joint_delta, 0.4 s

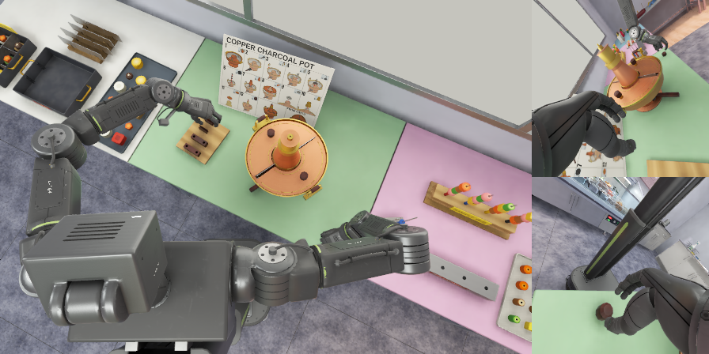R joints 43 79 -117 86 141 -42 -154, 155 -427 55, 0 0 -100, -41 91 0, 38, tips 13 14 104, 20 64 105, 5 65 105, -9 34 55, -18 33 50. L joints 77 22 -97 70 121 -49 -65, 542 -10 263, -1 -9 -100, 8 99 -9, 37, tips 13 -15 104, 20 -64 105, 6 -65 105, -8 -33 55, -18 -33 50. Torso joints 901. Base. Camera 92 -200 1228, 26 0 -96, -1 -100 0

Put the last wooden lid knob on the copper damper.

R500499502497500498501499t500500500i500499500m500500500r500500499l500500499 L500500500499500500499499t500500500i500500500m500500500r500500500l500500500 B500500500
